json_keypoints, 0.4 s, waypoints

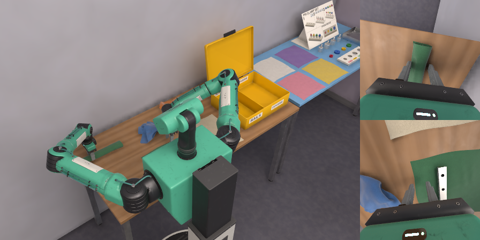R 509 -228 56, 0 1 -100, -100 0 0, 31. L 706 195 23, 1 0 -100, 100 -1 1, 46. Base. Camera -689 591 1519, 59 -44 -67, -61 -79 -1
{"right": {"points": [509.0, -228.9, 175.7, 535.2, -228.2, 55.8, 483.8, -228.0, 55.6]}, "left": {"points": [705.0, 195.5, 142.7, 738.9, 194.8, 22.9, 673.1, 195.4, 22.4]}, "base": [0.0, 0.0, 0.000]}

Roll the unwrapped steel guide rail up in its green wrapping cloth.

{"right": {"points": [508.9, -228.9, 175.7, 535.2, -228.1, 55.8, 483.7, -227.9, 55.6]}, "left": {"points": [697.2, 189.1, 197.5, 733.2, 188.5, 77.9, 663.4, 189.1, 77.2]}, "base": [0.1, 0.1, 0.000]}
